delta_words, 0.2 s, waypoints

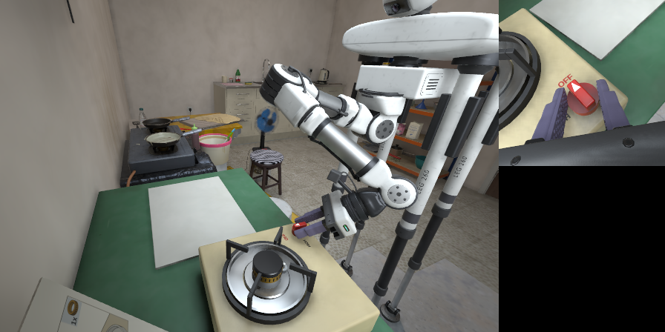R 140 374 432, -78 60 16, 19 -2 98, 35. Base. Camera 471, 2 44 90, 100 -3 0

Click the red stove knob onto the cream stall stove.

R down 6 tipaway 0 close 35 B500500500
